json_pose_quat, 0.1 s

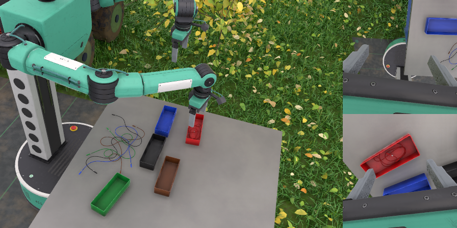R 752 -34 128, 1 0 -100, -13 -99 0, 95. L 578 167 261, 0 0 -100, 0 -100 0, 110. Camera 979 -1070 1137, -22 69 -69, 92 39 8
{"right": {"position": [0.752, -0.034, 0.128], "rotation": [0.001, 0.998, -0.065, 0.006], "gripper": 0.095}, "left": {"position": [0.578, 0.167, 0.261], "rotation": [0.000, -1.000, 0.000, 0.002], "gripper": 0.110}}

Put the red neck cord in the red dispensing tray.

{"right": {"position": [0.752, -0.034, 0.158], "rotation": [0.001, 0.998, -0.064, 0.005], "gripper": 0.110}, "left": {"position": [0.578, 0.168, 0.261], "rotation": [0.000, -1.000, 0.000, 0.001]}}
